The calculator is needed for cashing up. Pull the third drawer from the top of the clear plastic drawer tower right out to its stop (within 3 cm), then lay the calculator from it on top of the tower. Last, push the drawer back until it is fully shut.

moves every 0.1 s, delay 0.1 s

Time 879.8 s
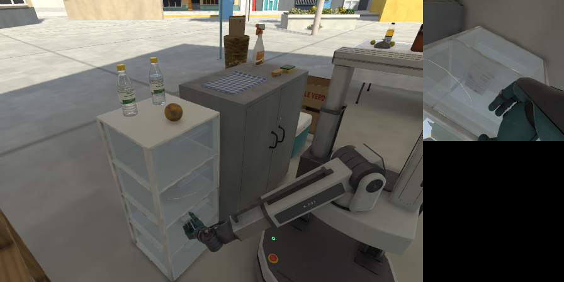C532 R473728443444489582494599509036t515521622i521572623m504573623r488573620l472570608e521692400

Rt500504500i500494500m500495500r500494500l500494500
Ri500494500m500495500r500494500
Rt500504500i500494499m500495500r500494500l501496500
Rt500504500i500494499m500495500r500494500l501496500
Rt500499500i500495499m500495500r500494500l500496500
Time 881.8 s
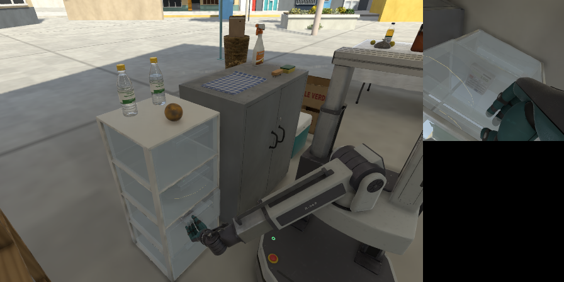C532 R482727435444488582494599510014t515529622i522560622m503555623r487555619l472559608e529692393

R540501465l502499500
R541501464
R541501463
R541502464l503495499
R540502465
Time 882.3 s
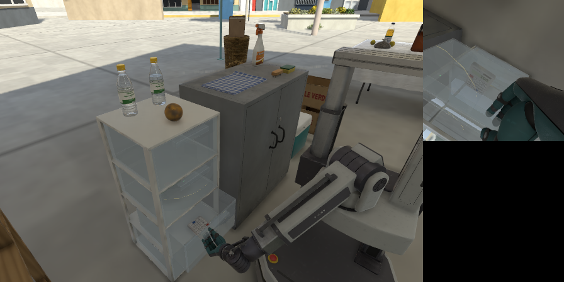C532 R501727419444488582493599510014t515529622i522560622m503555623r487556619l472560608e548691379

R540501465
R539501467
R534501471
R528502476
R521502483
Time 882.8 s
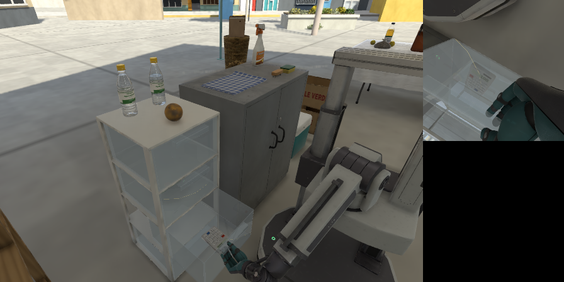C532 R520727402444488582493599510014t515529622i522560622m503555623r487555619l472559608e564690367

R515501489
R511501492
R509501493
R506501496
hold
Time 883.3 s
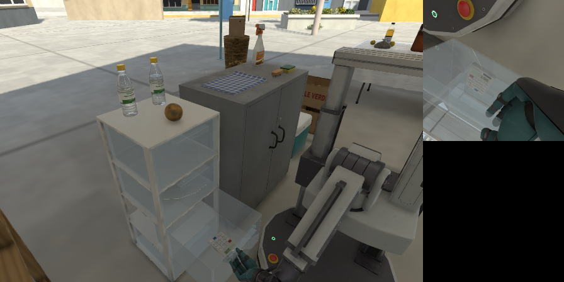C532 R526727396444488582493599510014t515529622i522560622m503555623r487555619l472559608e568690363

hold
Rt503532485i499488496m501492496r501495498l503497499
Rt501516498i500513501m500506501r500501500l503498500
Rt502481505i501544495m499537501r499521503l500507500
Rt501448495i502565482m498563490r496552496l495534495
R500502501t504437484i499558476m501567481r499565486l493552482
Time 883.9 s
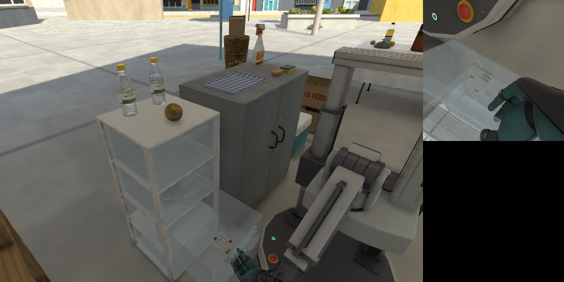C532 R527727396444489582494599509065t516513626i523598619m502587624r486576622l471568608e568690363

Rt499451480i498532480m502542481r502554480l495555470
Rt497477485l497534474
Rt498493493m501507494r502511492l502515484
Rt500497496i500501499r500506495l502505493
R504498495499504502500t501503500i500496504m500496504r500496504l505495506
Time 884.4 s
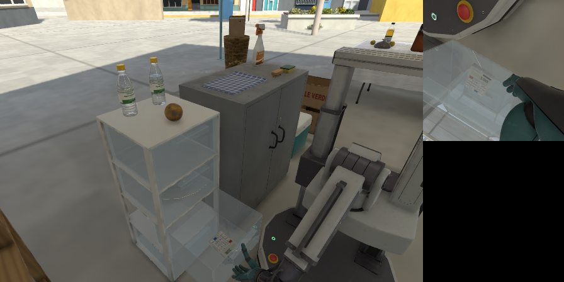C532 R527728397444489582494599509093t515464606i521630599m504631604r488630602l467623578e568690364

R512493488498510507500t500507504i500492507m500491508r500491507l504491510
R518489483498514510500t500509508i500489509m500487510r500488510l503491510
R519487483498515512500t500509508i500494505m500494504r500495504l501497503
R518486484497515513500t500503504i500495504m500495504r500496503l500498502
R517486486496515513500t500502502i500496503m500498502l500499501
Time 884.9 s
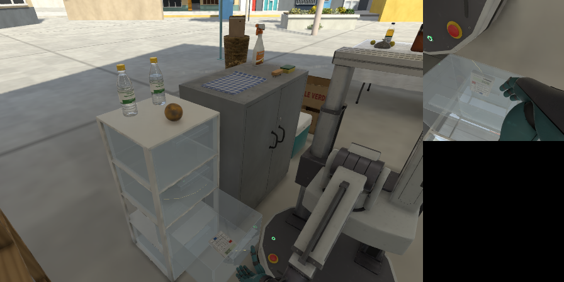C532 R536722390466485593478597507093t515474614i521620608m504620613r488620610l471615588e570687354

R516485488496514513500t500504502i500499500m500499500
R514485491497514513500t500513507i500494503m500496501
R512485493497514514500t500501500i500499501m500499500
R509486495497514514500t500504502i500499501m500499501
R506486498497514514500t501513504i500494503m500496502
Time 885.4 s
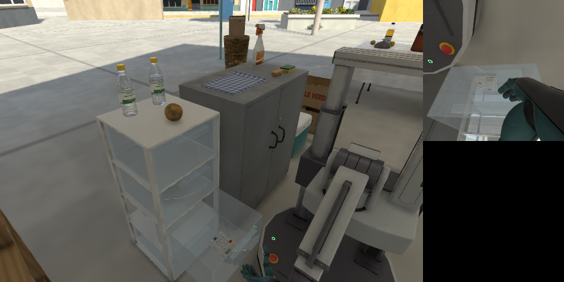C532 R545714385494488599456589508093t515479618i521616611m504617615r488618611l471613589e571680349

R504487501498514514500t500497498i500501500m500501500
R502488503498513514500t500505501i500497502m500499501
R500489504498513514500t500490495i500504499m500503499
R498489507499514514500
R496490508499514513500t500493497
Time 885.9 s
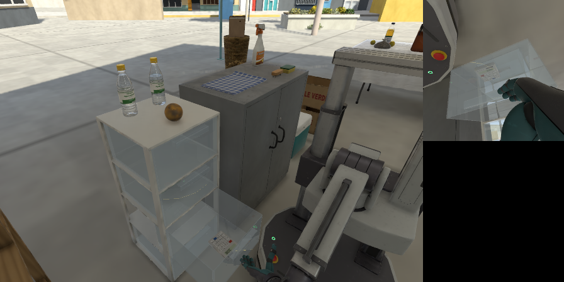C532 R547708387521494598437576518093t515480617i521616612m504617615r488618611l471613589e566675350

R494491509499513513500
R493491511499513514500
R491492512500513514500
R491494513500514513500
R490495514499514513500
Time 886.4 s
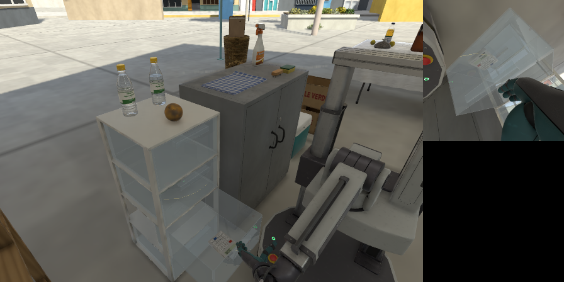C532 R544704393546505589427559534093t515477616i521617612m504618615r488618611l471613589e557671355

R489496515499514513500
R488497515500514513500
R487498516500514512500
R486498516499513512500
R486499517499514512500
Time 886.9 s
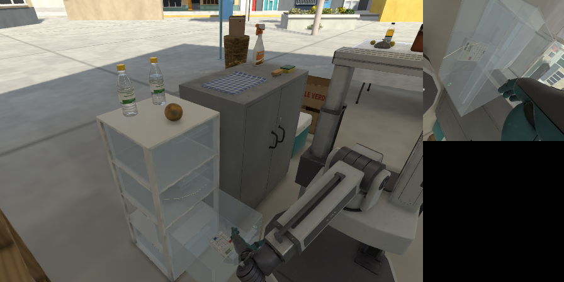C532 R538702401565520574427543553093t515477616i521617612m504618615r488618611l471613589e545668363

R486501517499514513500
R486502518500515512500
R486502518500515512500
R486503518500514512500
R486504518500514512500
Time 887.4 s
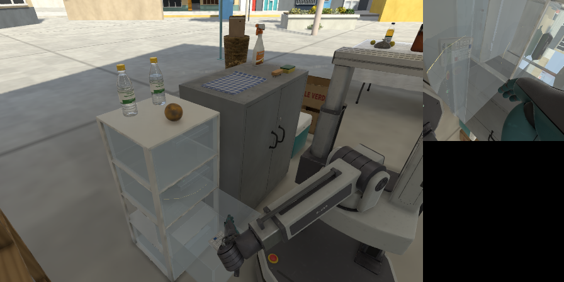C532 R531704410577538551437526573093t515477616i521617612m504618615r488618611l471613589e533666374

R486505518500515512500
R487506518500515511500
R488507518501515511500
R488507517501516511500
R488508516502516511500
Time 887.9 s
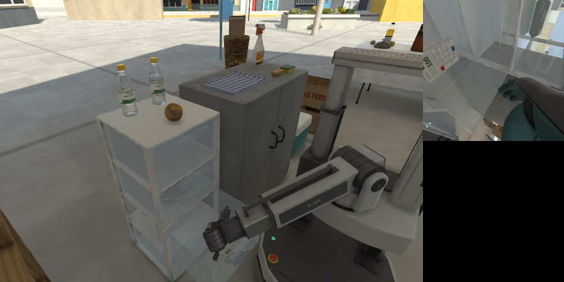C532 R525708418579553531455516588093t515477616i521617612m504618615r488618611l471613589e522665386

R489509515502516511500
R490510515502516511500
R491511514503516511500
R491512513503515510500
R491513512503515510500
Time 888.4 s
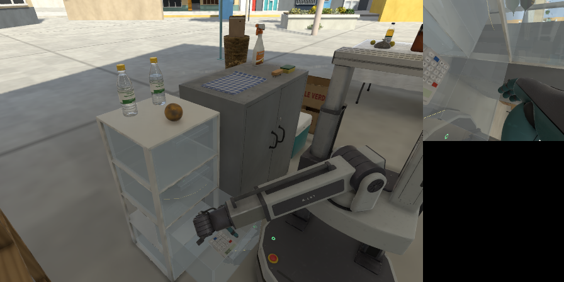C532 R519715426572569509483505598093t515477616i521617612m504618615r488618611l471613589e514667397

R492515512503516510500
R493516512504516510500
R494517511505516511500
R495519509505516511500
R496520508504515511500
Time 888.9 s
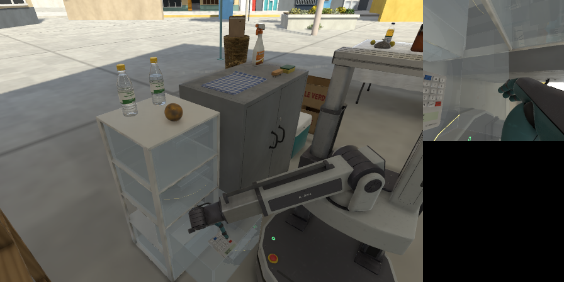C532 R516723431560580496510498599093t515477616i521617612m504618615r488618611l471613589e509672406

R496522508504515511500
R497523507505515511500
R498524507505516511500
R499524505505516511500
R500525505505515511500
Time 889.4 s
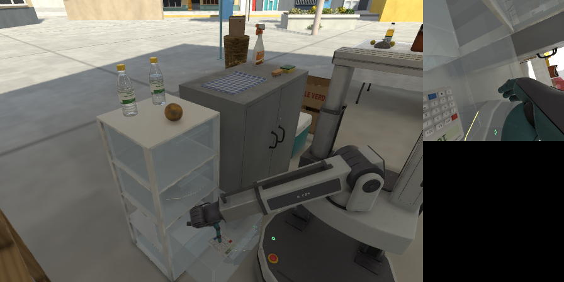C532 R514736434540591488539495592093t515477616i521617612m504618615r488618611l471613589e509680413

R500526505505515511500
R500527504505515511500
R500527503505516510500
R501527503505516510500
R500526504505515510500
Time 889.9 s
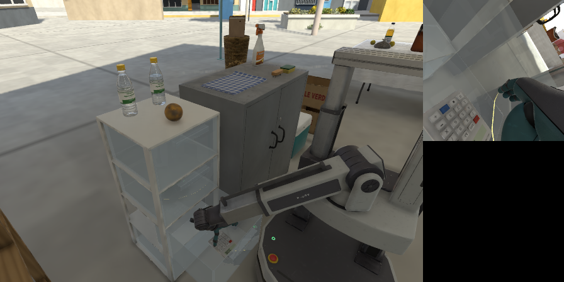C532 R513751436518598488564497577093t515477616i521617612m504618615r488618611l471613589e511690418

R500521503503512508500
R500510501501506504500
hold
hold
hold
R500512500t500502500i500496502m500499501l500501499
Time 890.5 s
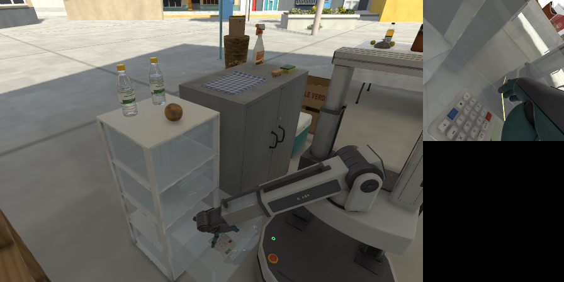C532 R513756437510599489572500569093t515477616i521617612m504618615r488618611l471613589e512693419

R501523499t500503501i500497502m500501500r500496503l500498502
R501524499t500510504i500493503m500497501l500496504
R501519499t500501501i500499501m500499501r499500500l500501499
R501515499t500503501i500497501r500499501l501500500
R501512499t500512503i500493502m500496501l501499501
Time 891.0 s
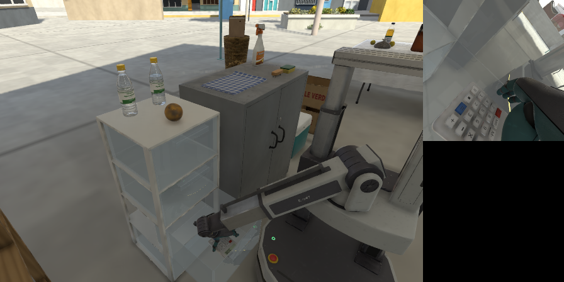C532 R513766437510599489572500570093t515482618i521612614m504616616r488616613l471612590e512703419

R501507499t501526505i500487504m500492502
R500502500t500497499i501502499m500499500l500498502
Rt500499500i500501500m500500501r500496502l500496503
Rt500486496i500507498m500504500r500497502l500499501
Ri500505498m500498502r500494503l500496503
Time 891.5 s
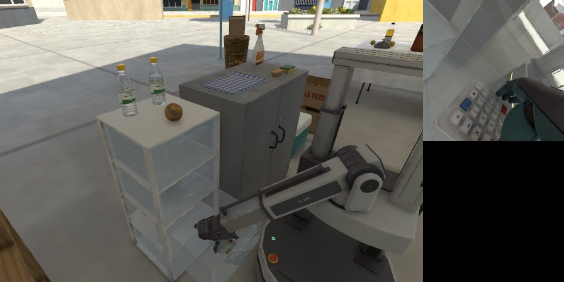C532 R514769437510599489572500570093t515488620i521609615m504613618r488612615l472608594e512704419

Rt500492497m500496503r500495503l500495503
Rm500495503r500495503l500496503
Rm500496503r500496502l500495503
Rm500495503r500495501l500496503
Rm500495502r500494501
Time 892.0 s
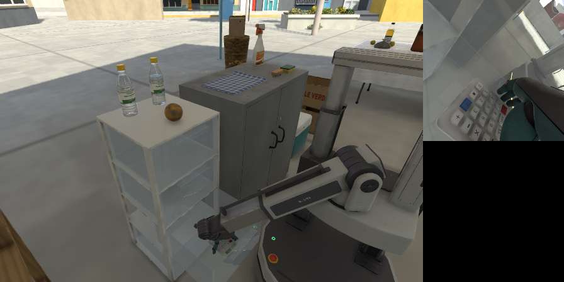C532 R514769437510599489572500570093t515480617i521613613m504609621r488607619l472603597e512704419

Rm500494501r500501500
Rm500495500l500498501
Rm500495500l500497502
Rm500494500
Rt500514504i500493503m500496501r500497501l500501500
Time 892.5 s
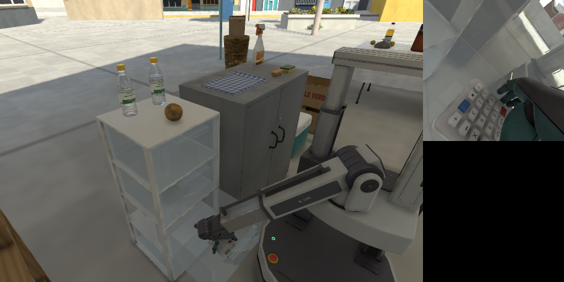C532 R514769437510599489572500570093t515480617i521613613m504601623r488607619l472599600e512704419

Rt501530506i500486505m500492501r500495502l500501499
Rt502543504i499479506m500489501r500493502
Ri499483504m500485500
Rt500535501i500484504m500478500r500495501l500498501
Rt500539500i500480505m501473498l500496502
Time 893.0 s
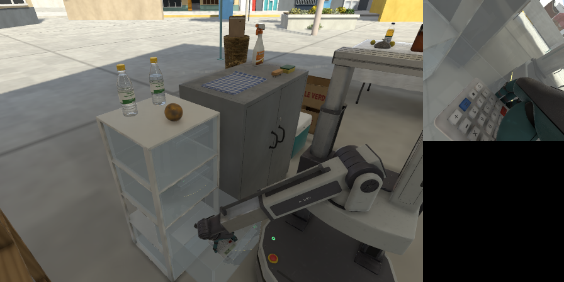C532 R514769437509599489572501570093t516493622i521603617m504601623r488602620l472599600e512704419

Rr500495501l500495503
Rt499541499m501475498r500496501
Ri500483504m501476499
hold
hold
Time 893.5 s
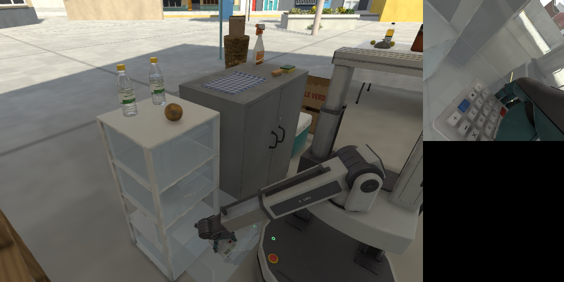C532 R514768437509599489572501570093t516492622i521602619m504600623r488601621l472594602e512704419

R499495500
R499489500
R498484499500499499500
R498480498501498500500
R496472496501495500500t498541499r500496501
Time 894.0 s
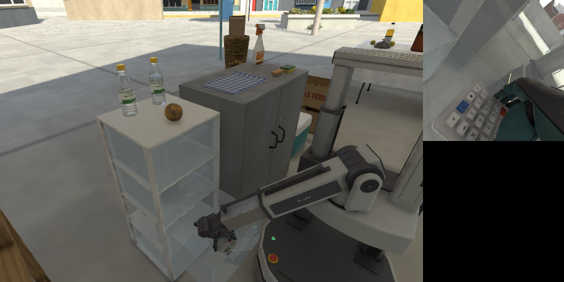C532 R513764437510599490571500570093t516492622i521602620m504600623r488601621l472594602e512699418

R494463494500492500500
R492455491500488500500
R491449490501486500500
R490447489501486500500
R489447489501486500500
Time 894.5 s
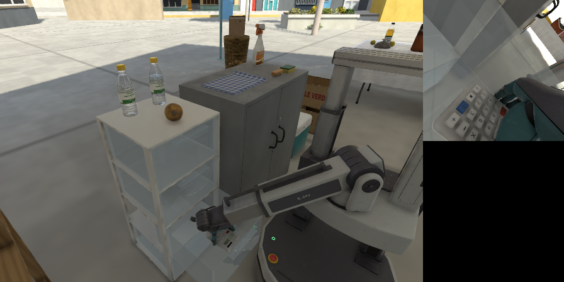C532 R509741433511599493557500582093t515492622i521601620m504600623r488601621l472594602e514678411

R489446489501486500500
R490446489501486500500
R490446489501486500500t499540499i499484503m501475499r500495501
R489446489501485500500
R489447489501486500500
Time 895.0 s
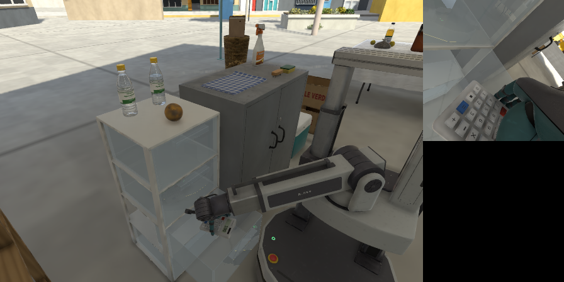C532 R504712428512599497534499594093t515492622i521601620m504600623r488601620l472594602e516654403

R489446489501486500500
R489446489501486500500
R489446489501486500500
R489446490501486500500
R489447490502486500500
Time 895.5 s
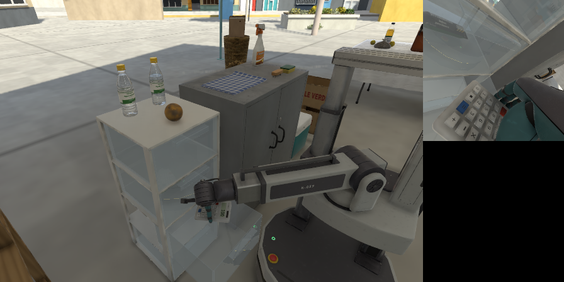C532 R498684422512599502509497600093t515492622i521601620m504600623r488601620l472594602e519631396

R488446490502485500500
R488446490501485500500t498539499i500485503r500494501
R488446490501485500500
R487446490502485501500
R485446491502485501500
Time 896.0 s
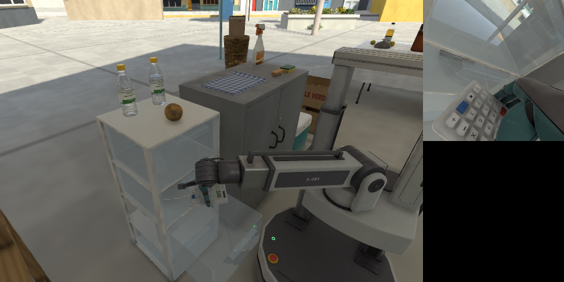C532 R493655417511599508482495598093t515492622i521601620m504600623r488601620l472594602e520608391

R485447492502485500500
R484446494502485500500
R482446495502485500500t498538499i499486503m502474499r500493502
R480448497502484500500
R478448499502484500500
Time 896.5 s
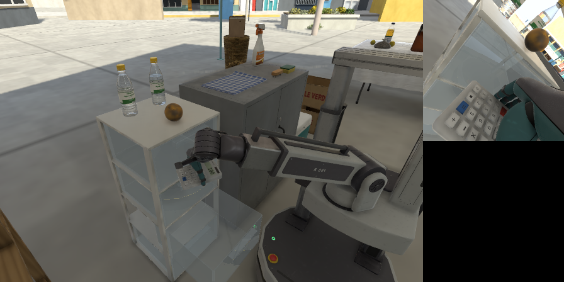C532 R484627414508599513456491589093t515492622i521601620m504600623r488601620l472594602e519585390

R474451503502484500500
R470454506502483499500
R465458511501483499500
R462462516501483499500
R459469520501483498500
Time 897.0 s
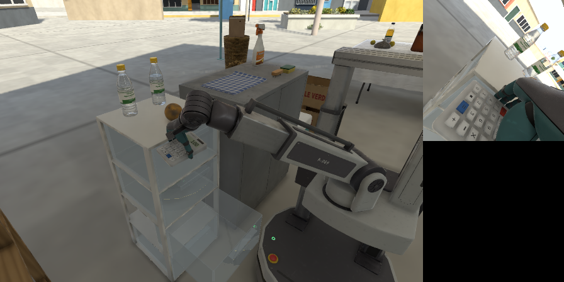C532 R467600419505598518429491569093t515492622i521602620m504600623r488601621l472594602e509565396

R457474524500482498500
R457479528500482497500
R457483531500482497500t497537500i499487503
R460489532500482496500
R463493534501481496500
